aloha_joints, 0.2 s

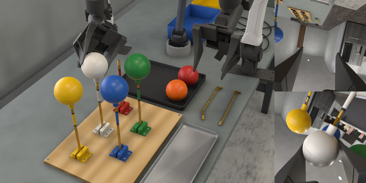R joints 24 8 106 -18 84 -39, 563 -84 258, 86 50 -11, -45 64 -62, 74. L joints 9 -6 101 19 91 1, 501 232 269, 91 -13 -40, 14 99 -1, 75. Camera 1339 393 842, -73 -32 -60, -37 93 -4
[0.155, -0.112, 1.768, 0.325, 1.582, 0.018, 1.00, 0.426, 0.147, 1.846, -0.307, 1.471, -0.687, 0.98]

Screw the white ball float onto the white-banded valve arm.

[0.155, -0.112, 1.768, 0.325, 1.582, 0.018, 1.00, 0.426, 0.147, 1.848, -0.310, 1.472, -0.687, 1.00]
